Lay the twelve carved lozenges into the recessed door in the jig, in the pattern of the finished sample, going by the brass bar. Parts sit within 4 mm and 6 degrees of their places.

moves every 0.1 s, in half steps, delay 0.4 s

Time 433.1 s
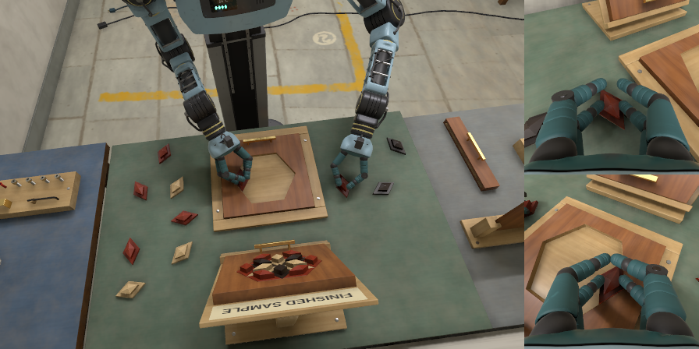C561 R479697358546564439420500440000t519492628i519506627m481518631r481482631e426675462 L551701353469557424408500538010t519513630i519487629m481482631r481518631e586656468

Rm500505501r500495500 L498476501t500501500i500499501m500512496r500488496
Rm500502500r500498500 L498466501t500499500i500501500m500513496r500487496
L497460502m500513495r500487495
L498462504
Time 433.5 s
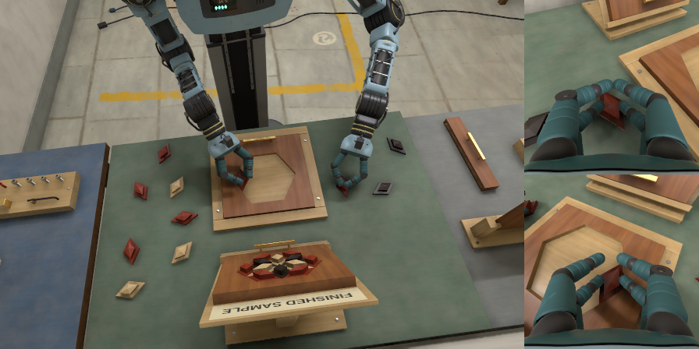C561 R479697358546564439420500440019t519482631i519517630m481520631r481480631e426675462 L551701353469557424408500538000t519510628i519494627m481482631r481518631e586656468

L498470501
hold
hold
hold
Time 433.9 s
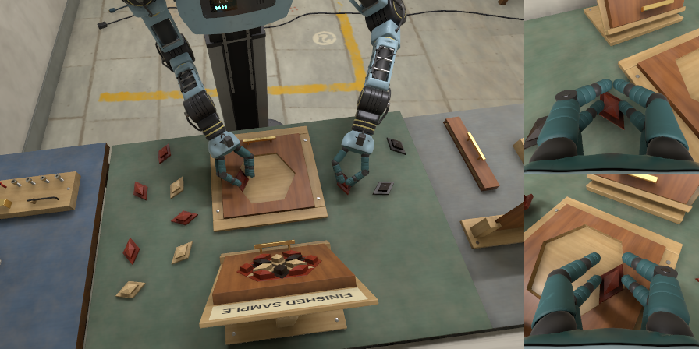C561 R479697358546564439420500440028t519478631i519522631m481523631r481477631e426675462 L551696353469557424407500538000t519509628i519493627m481482631r481518631e587655468

L497498502
hold
hold
hold
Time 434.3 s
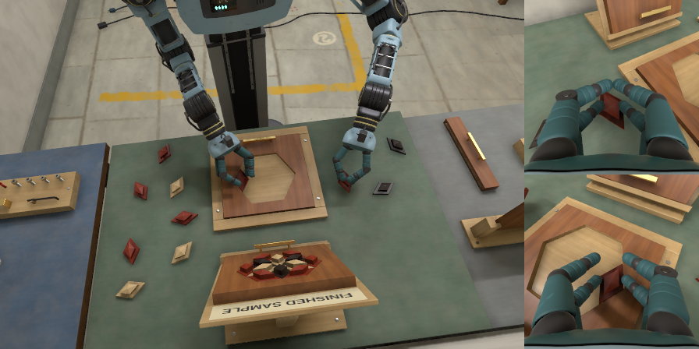C561 R479697358546564439420500440028t519478631i519522631m481522631r481477631e426675462 L551693353469557424407500538000t519509628i519494627m481482631r481518631e588654468

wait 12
R498484501 L497482502
R497466500t500498500i500502500m500502500r500499500 L491462504
R491440491499506498500 L470442507
R480426480499510498500 L445432513502502499500
R460430452499522498500 L410446519e483518487
R443444428498532497500e530504449 L383466526503502498500
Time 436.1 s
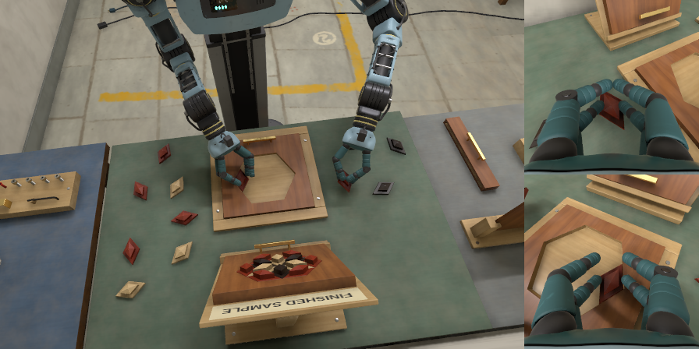C561 R479696358546564439420500440028t519478631i519522631m481522631r481477631e426675462 L550692353469557424407500538000t519509628i519494627m481482631r481518631e588654469

R428466409496542498500e510506436 L368486529504502499500
R423482400496546498500e506504434 L365492529
R419490396494548499500e512502435 L374500527503502500500
R419494396494550499500e523496436 L387508525
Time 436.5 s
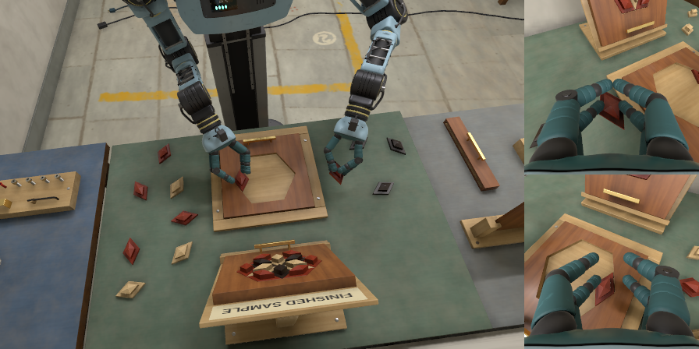C561 R476686354542564435416500446032t519476631i519524631m481524631r481476631e430676459 L541683356468558425408500539000t519509628i519494627m481482631r481518631e587654468

R419496396493550500500e526494434 L411526520
R419498396493550500500e507494425 L437542516500502500500
R420500397493548500500e505490422 L463552510
R421504399493548500500e510486421 L480552507
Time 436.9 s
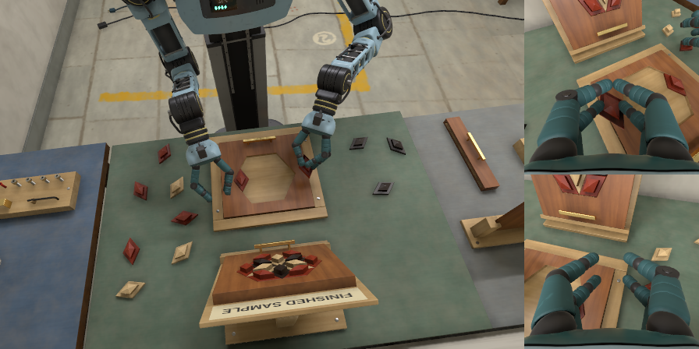C561 R464683337526562426405501467032t519476631i519524631m481524631r481476631e432676449 L521683360468560426408500539000t519509628i519494627m481482631r481518631e579662465

R428516409493544500500e514482431 L492542503
R438530422494538502500 L498534504
R456542443496528501500
R471550464497518502500 L500510503
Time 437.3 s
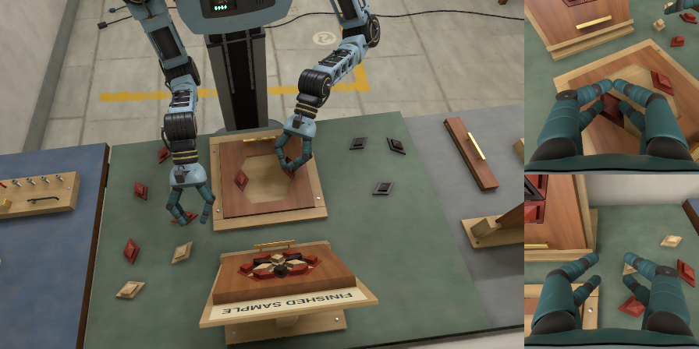C561 R451683321506560420400500493032t519476631i519524631m481524631r481476631e434675437 L511689362468560427408499540000t519509628i519494627m481482631r481518631e571667465

R484548482
R492538493498504501500
R497524500
hold
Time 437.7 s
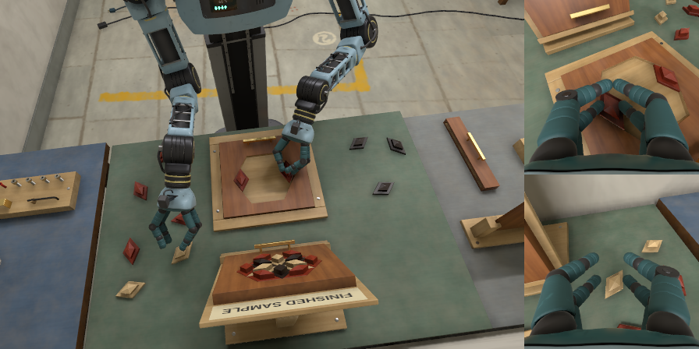C561 R441688308490558419401500513032t519476631i519524631m481524631r481476631e436673427 L511694362467560427408499540000t519509628i519494627m481482631r481518631e570668466

hold
hold
hold
hold
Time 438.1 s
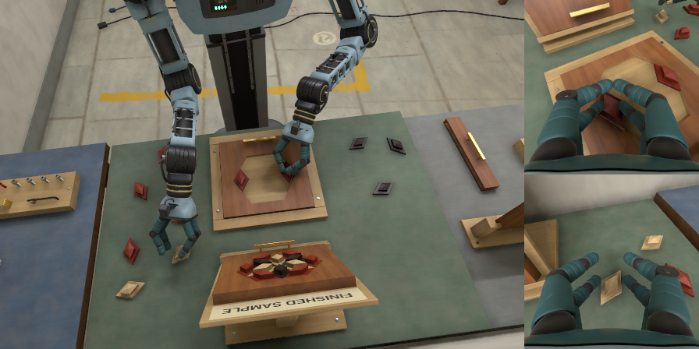C561 R440693307487557419401500516032t519476631i519524631m481524631r481476631e436672426 L511695362467560427408499540000t519509628i519494627m481482631r481518631e570668467

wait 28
R500510503 L497502500
R500522503 L496506498
R500532503 L496508498
R500534503 L497508500499500498500
R500528503 L500506500
